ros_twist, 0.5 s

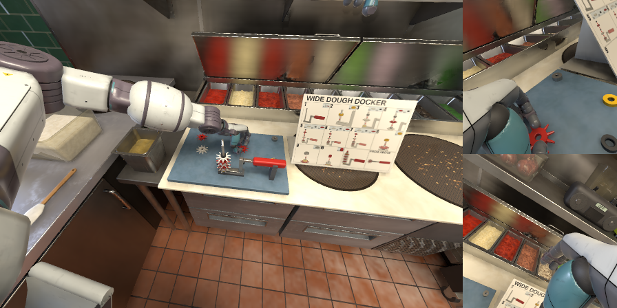R 682 -125 1461, 0 0 -100, 100 0 0, 119, tips 21 -14 152, 30 130 154, 6 130 155. L 712 105 925, -7 -28 -96, -94 34 -3, 12, tips 24 -34 134, 26 -78 136, 9 -54 93. Base. Head 14 48. Camera 155 20 1501, 65 17 -74, 25 -97 0

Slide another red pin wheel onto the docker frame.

right_twist: {linear: {x: 0.000, y: 0.000, z: 0.000}, angular: {x: 0.00, y: 0.00, z: 0.00}}
right_gripper: {position: 0.119}
right_thumb: {thumb_x: 0.000, thumb_y: 0.000, thumb_z: 0.000}
right_index: {index_x: 0.000, index_y: 0.000, index_z: 0.000}
right_middle: {middle_x: 0.000, middle_y: 0.000, middle_z: 0.000}
left_twist: {linear: {x: -0.006, y: 0.003, z: 0.027}, angular: {x: 0.00, y: 0.00, z: 0.00}}
left_gripper: {position: 0.000}
left_thumb: {thumb_x: 0.001, thumb_y: 0.000, thumb_z: -0.002}
left_index: {index_x: 0.001, index_y: -0.001, index_z: -0.001}
left_middle: {middle_x: 0.000, middle_y: 0.000, middle_z: 0.000}
cmd_vel: {linear: {x: 0.000, y: 0.000}, angular: {z: 0.000}}
head: {pan: 0.00, tilt: 0.00}
